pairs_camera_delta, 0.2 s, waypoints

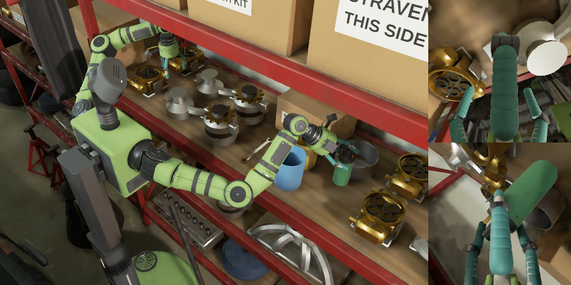R 442 49 1294, 82 47 32, -56 56 61, 61. L -192 -325 1780, 5 73 68, 71 45 -54, 102. Camera 1120, -5 -73 -68

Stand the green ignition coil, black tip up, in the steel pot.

R: position x=+5 y=-29 z=+4 rotation rx=+0.1 ry=-0.7 rz=-1.6 grip=-21 | L: position x=-2 y=+0 z=+0 rotation rx=-0.1 ry=+0.1 rz=-0.1
